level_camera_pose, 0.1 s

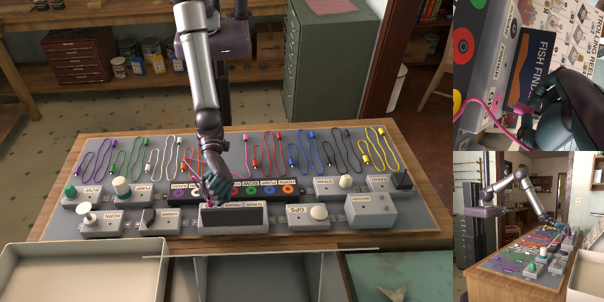R -95 708 559, -49 56 -67, 78 -4 -62, 3, tips 18 34 106, 18 58 108, 6 45 63, -10 43 56, -22 42 51. Base. Camera 1708, -4 68 73, 100 6 0
R476677390451556433578496438003t500500500i500500500m500500500r500500500l500500500 B500500500

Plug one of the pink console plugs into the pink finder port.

R476680388453554430581496442000t502513493i503487492m500499500l501499500
